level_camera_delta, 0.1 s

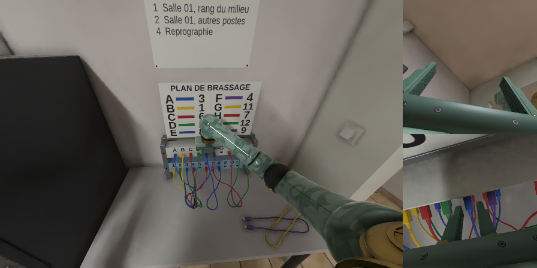R 28 441 517, -2 95 31, 100 0 7, 24. L -390 166 -78, 13 -99 6, 78 6 -63, 110. Base. Head -25 32. Camera 1467, 0 53 85, 100 0 0

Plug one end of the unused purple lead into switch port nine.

R506475465500500500500 L500500499
